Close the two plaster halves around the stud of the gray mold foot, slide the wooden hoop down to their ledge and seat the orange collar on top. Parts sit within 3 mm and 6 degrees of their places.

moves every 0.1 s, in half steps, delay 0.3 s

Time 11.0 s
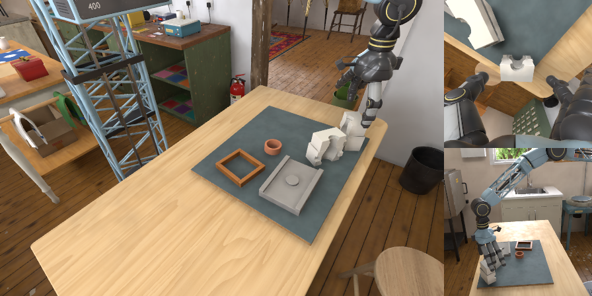C541 R600601410500600500511500599120t500427676i530625657m500571678r470619662e506471440

R502518499t500502500m500498500
R506540498t500505500m500495500
R507552495t500508500m500492500
R507546495t500511500m500490500
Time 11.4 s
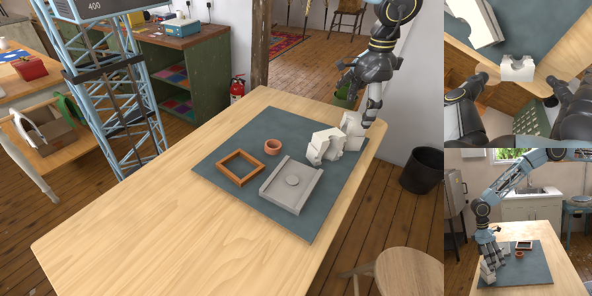C541 R600602409500600500511500599120t500427676i530625657m500570678r470619662e506472439

R503532497m500489500
R500520500t500507500m500488500
R500508500t500505500m500488500
Rt500506500m500488500
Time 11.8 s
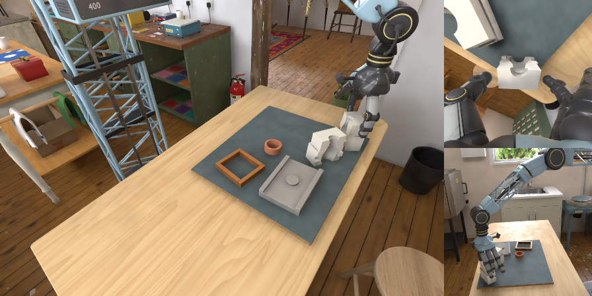C541 R601612409500600500511500599100t500437676i530625657m500560678r470619662e507483439

Rt500507500m500495500
Rt500509500m500501500
Rt500509500m500502500
Rt500499500m500499500
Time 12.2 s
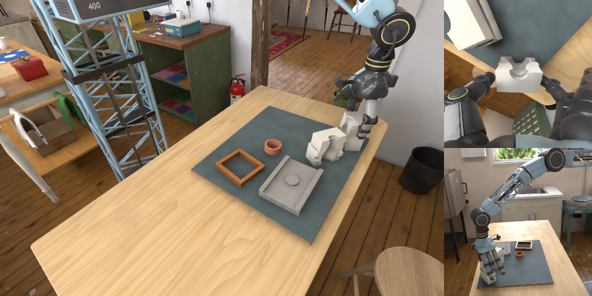C541 R602613409500600500511500599084t500442676i530625657m500550678r470619662e507484439

R500500500t500506499i500497502m500484498r500504496
Rt500518497i500494505m500466493r500501499
R500494500t500531494i500493506m500451485r500497502
R499484498t500531494i500492506r500495504
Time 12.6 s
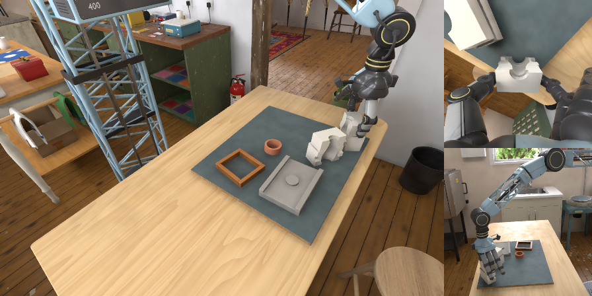C541 R602613409500600500511500599079t500447676i530624657m500550678r470619662e507484439

R500466500t500534493i500492506m500451484r500495504
R498452501t500533493i500492506m500452485r500497502
R498440501t500532493i500492505m500453485r500498501
R500444500t500531494i500492505m500454486r500498501
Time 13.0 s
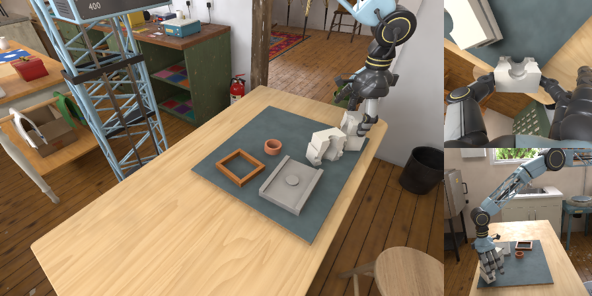C541 R602612409500600500511500599075t500448676i530616664m500547678r470612668e507483439

R500464500t500530494i500492505r500497502
Ri500492505m500455487r500495503
R500498500t500529494i500492505r500495503
Ri500494503m500456487
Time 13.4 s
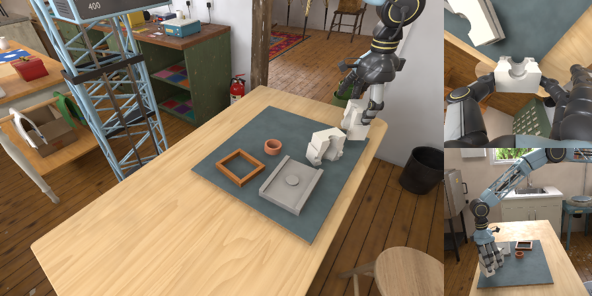C541 R602601409500600500511500599075t500449676i530607670m500547678r470609670e506473439

R500492500500502500500t500529495r500497501
R497470499500514500500
R494446496500528500500i500498501r500497501
R478424485500544500500i500497501r500495502
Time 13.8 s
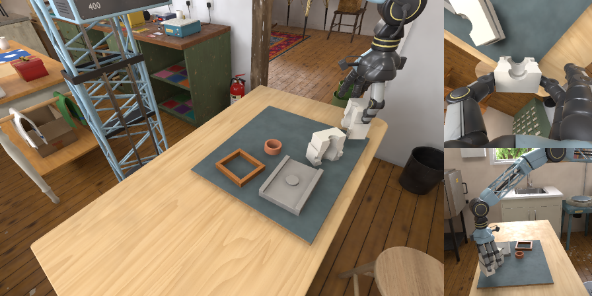C541 R602600409500600500512500599075t500449676i530598675m500547678r470603673e506472439

R462418473500554500500
R444434455500558500500r500495502e475416498
R427460442501560502500e475432491
R420486434501560502500e473448483
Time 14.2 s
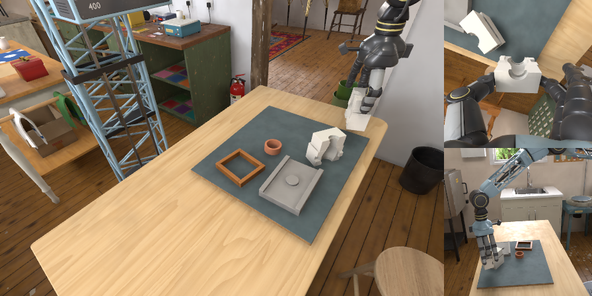C541 R598587406500600500541500591075t500449676i530595676m500547678r470598675e503458440

R419498432500558500500
R417504433501558502500
R418502435501558502500t500533493m500452485
R417504433501560502500m500451485
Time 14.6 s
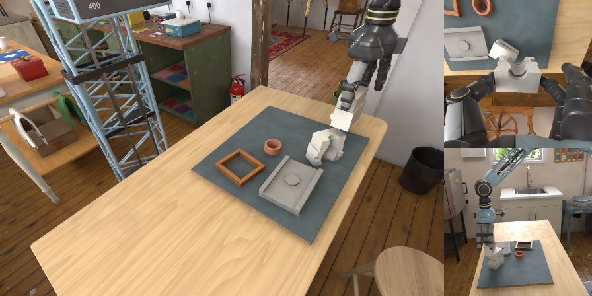C541 R581582392501600500577500564075t500448676i530594676m500547678r470595676e497445437

R419504432498560501500m500451484
R417504433498558501500
R418504435500558500500e484486483
R418508435500558500500
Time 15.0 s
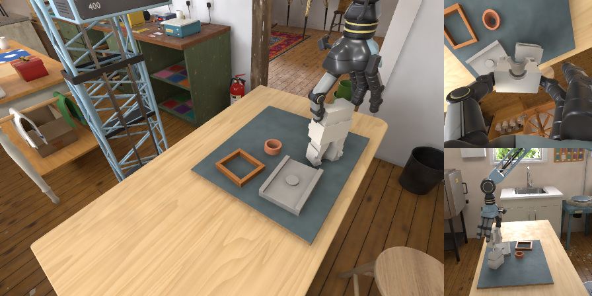C541 R564584377500600500597500523075t500448676i530594676m500547678r470595676e492440431

R420518436501558502500
R431540445499558503500
R446560456498558501500
R467568473498550501500
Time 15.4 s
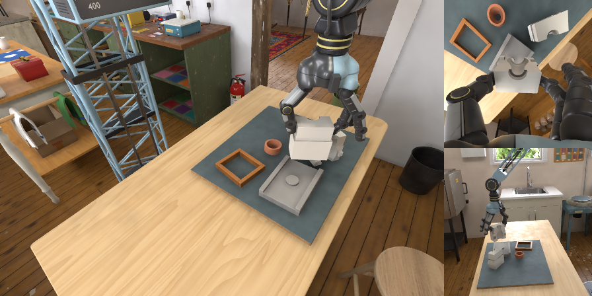C541 R548586365500600499599500484075t500448676i530594676m500547678r470595676e489438428

R482564488500540500500
R494548496499524498500
R499530498497512499500
R501514502
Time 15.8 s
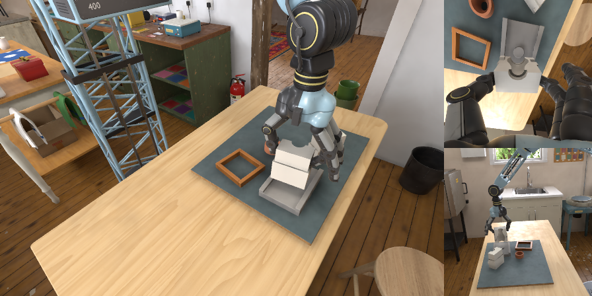C541 R538601356499600500582501443075t500448676i530594676m500547678r470595676e491448422

R501502502500500500500
hold
hold
hold
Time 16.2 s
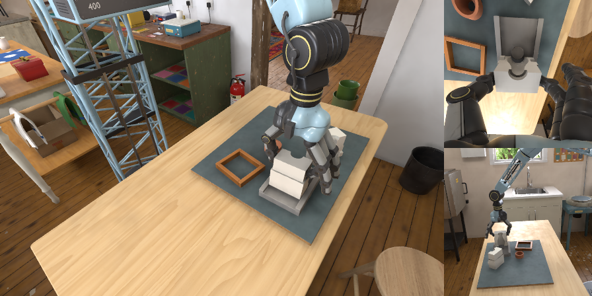C541 R538605356499600499579500439075t500448676i530594676m500547678r470595676e492452422

hold
hold
hold
R499498503
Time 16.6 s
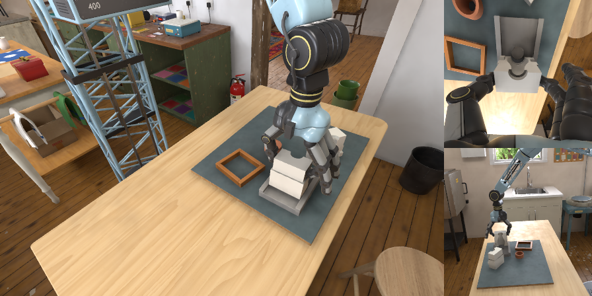C541 R538605356499600499579500439075t500448676i530594676m500547678r470595676e492451422

R499498503499500498500
R499500503
R498502501
R501506502
R501508502
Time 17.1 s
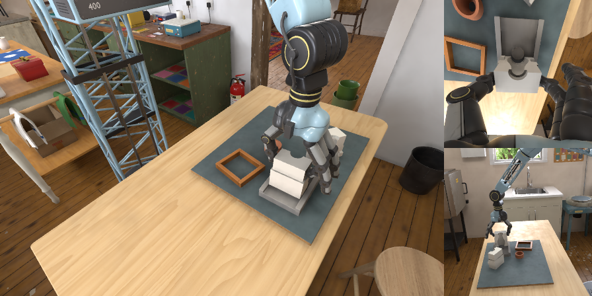C541 R537605356500600499579499439075t500448676i530594676m500547678r470595676e492451422

R502508504
R502506504
R505502507
R506498508
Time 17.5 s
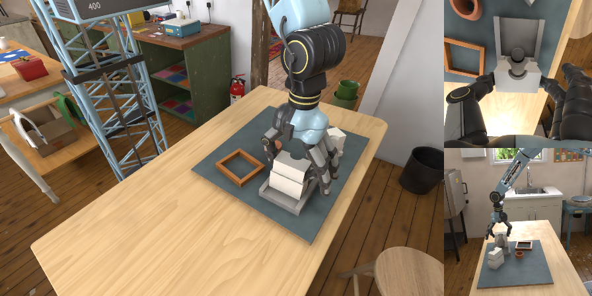C541 R538608357500600499579499439075t500448676i530594676m500547678r470595676e492453422

hold
hold
hold
hold
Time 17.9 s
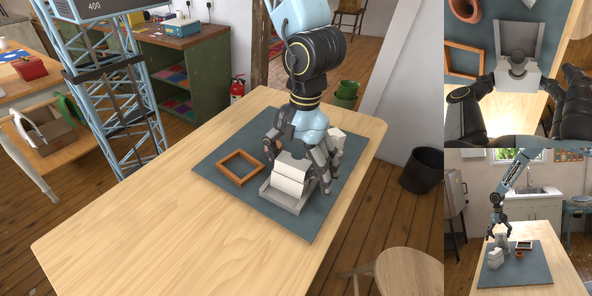C541 R539608358500600499579499439075t500448676i530594676m500547678r470595676e493453422

hold
R500502500t500517497m500474495
Rt500499500m500499500
Rm500501500
R498496501
R498476501500498500500t500500501
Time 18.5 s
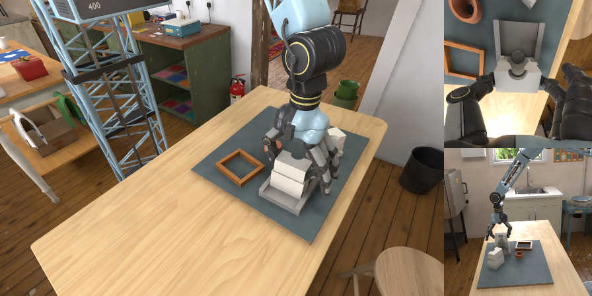C541 R539608358500600499579499439075t500448676i530594676m500547678r470595676e493453422

R502454504500490500500t500499500m500499500e494466511
R519436518500474500500t500495501i500502499m500504500r500502499e493454520
R536432534500458500500t500484500i500515492m500512500r500514492e496454526
R554458551501452502500t500479500i500520489m500518500r500517491
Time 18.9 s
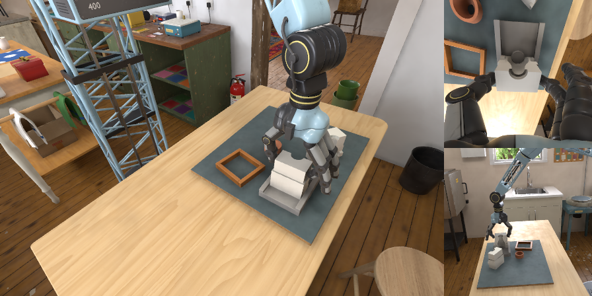C541 R539607358500600499580499439080t500446676i530594676m500549678r470595676e492452422

R567488565501450502500t500479499i500522486m500518500r500521487
R574506571501450502500i500516489r500516489
R576506570501450502500t500493499i500511491r500512491
R574506571500450500500t500498500r500507494
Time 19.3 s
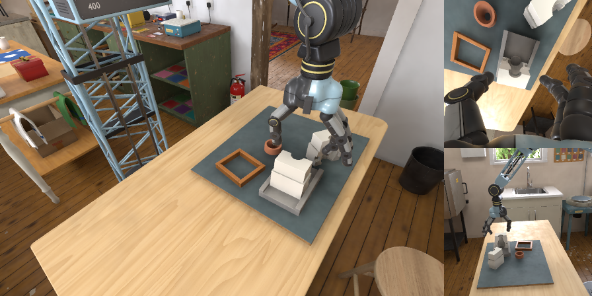C541 R548594367501600499595499467108t500431677i530610668m500563678r470609669e493443429

R572508567502452499500t500501500i500502498
R565512561502456499500t500502500i500505496
R554516549500462500500t500503500i500505496r500501499e520526522
R530524529500478500500i500504496e516528513
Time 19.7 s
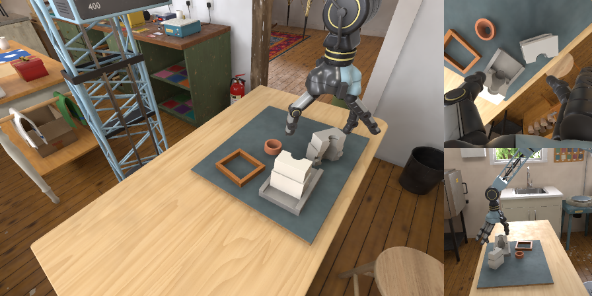C541 R562595380500600499600500501126t500421676i530621660m500571678r470623658e496446433

R512528512501490497500t500503500i500501499e509524501
R500520500t500503500i500501499e502512495
R498506496i500503497e498502496
Re499500498
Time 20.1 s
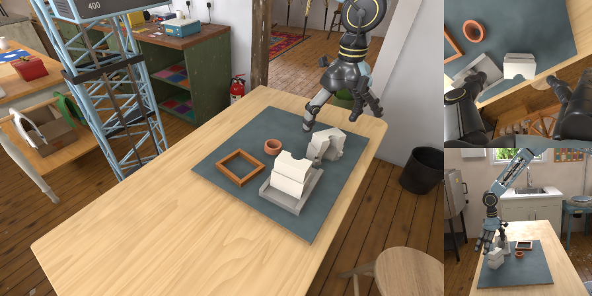C541 R573600391499600500596501528123t500424676i530623658m500571678r470624657e501454437

hold
hold
hold
hold
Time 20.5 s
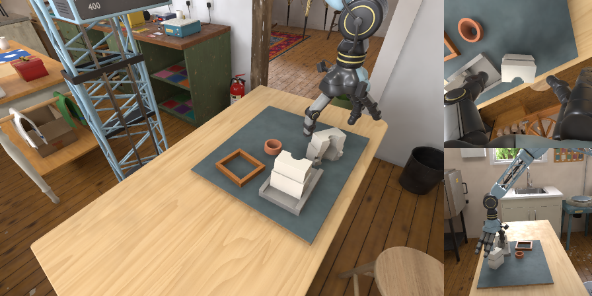C541 R573602391500600500596500529121t500427676i530622659m500571678r470624657e501454437

hold
R500518500t500502500i500503497m500496500
R500536500t500506500m500493500
R500546500t500509500m500490500
R500542500t500510500i500503497m500489500
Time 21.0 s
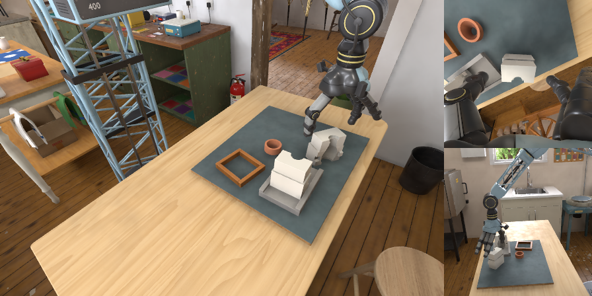C541 R573603391501600500596499529120t500427676i530622659m500570678r470624657e501455437

R499530498t500508500m500489500
R499518498t500507500m500488500
R500508500t500506500m500488500
Rt500507500m500495500
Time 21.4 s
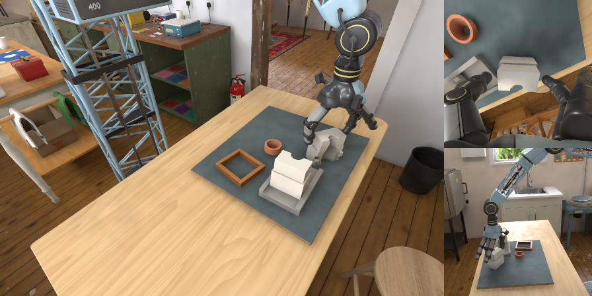C541 R573611391500600500596500529101t500435676i530621660m500560678r470624657e502461436

Rt500508500m500499500
Rt500509500m500501500
Rt500509500
Rt500501500m500495500
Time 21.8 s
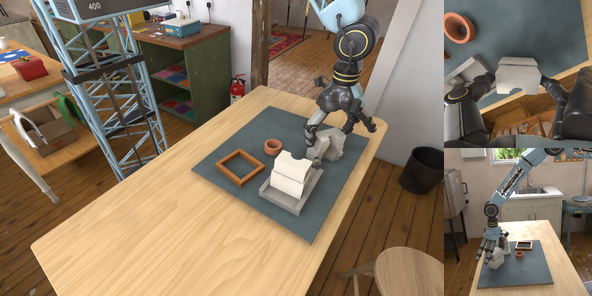C541 R573613391501600500596499529084t500443676i530621660m500551678r470624657e502463435

Rt500509499i500501499m500479497r500496504
Rt500521496i500498502m500461491r500493506
R500494500t500530494i500494505m500452486r500493506
R499484498t500530494i500493506r500492506
R499466498t500533492i500492506m500451484r500492506
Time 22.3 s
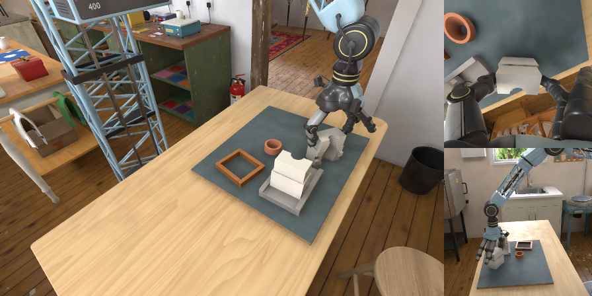C541 R573613391501600500596499529077t500448676i530620661m500548678r470623658e502463435

R500452500t500533493i500494505m500452485r500492506
R500442500t500532493i500495504r500492505
R498444501t500530493i500497502m500453486r500492505
R500464500t500530494m500454487r500492505
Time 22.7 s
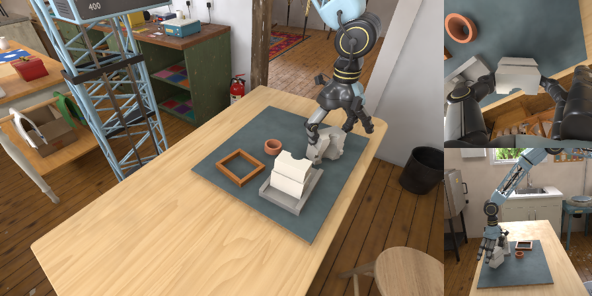C541 R573609390501600500596499529075t500449676i530612667m500547678r470613666e501458436

Ri500499500m500455487r500492505
Rt500529494i500498501
R500498500i500497502
R496496500500502500500i500495503r500499500
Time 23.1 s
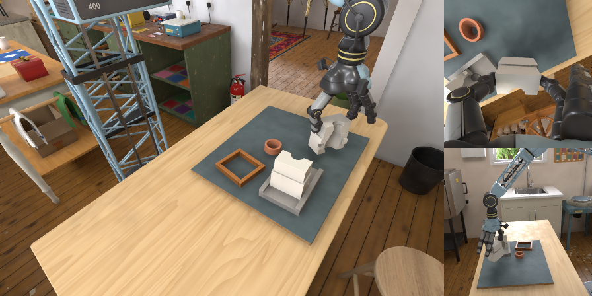C541 R573600391501600500596499529075t500449676i530608670m500548678r470604672e500453436

R487496490500512500500i500496502
R474498481500526500500
R459498470500540500500i500498501r500497501
R449498461500552500500i500497501
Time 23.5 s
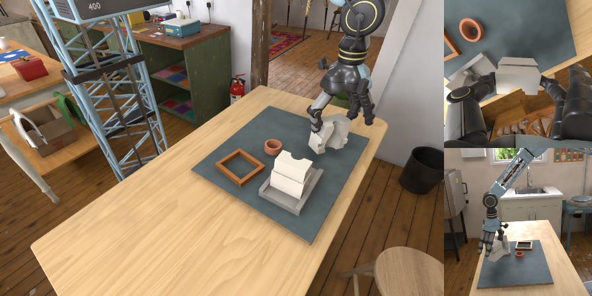C541 R573600390501600500596499527075t500449676i530604673m500548678r470599675e500452436

R444496455500558500500
R444498455502558499500i500497501r500497501
R442498455502558499500i500496502
R443500457500556500500
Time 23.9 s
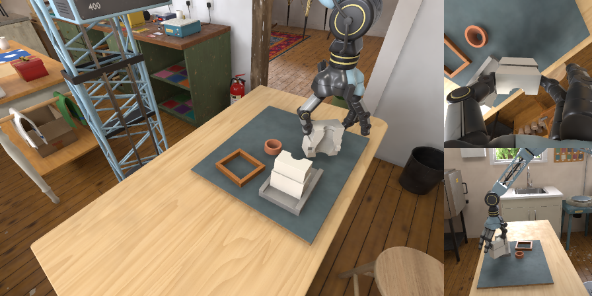C541 R565600384501600500600499500075t500449676i530601674m500548678r470597675e498450435

R452502464500548500500e498498496
R466508476501538502500
R481514486501524502500
R493516494500512500500
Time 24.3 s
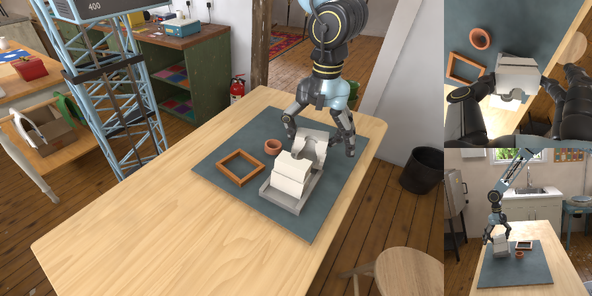C541 R552601373501600500588499453075t500449676i530596676m500548678r470594676e496447432

R498510501t500531493i500499500m500452485
Rt500533493m500451485
hold
hold
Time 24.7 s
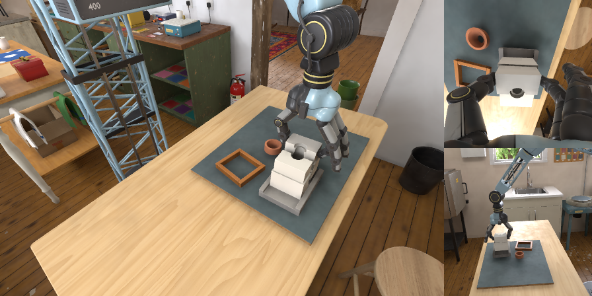C541 R548604371501600500579499439075t500449676i530596676m500548678r470594676e496450431

hold
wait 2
R499500498
R499502498499502498500
R499504498
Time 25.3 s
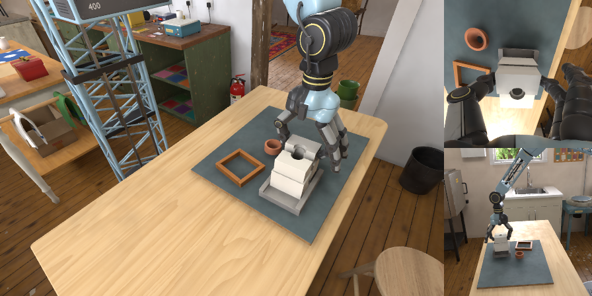C541 R548604371501600500580499439075t500449676i530595676m500547678r470594676e496450431

R499504498
R499506498
R499508498
R497508497
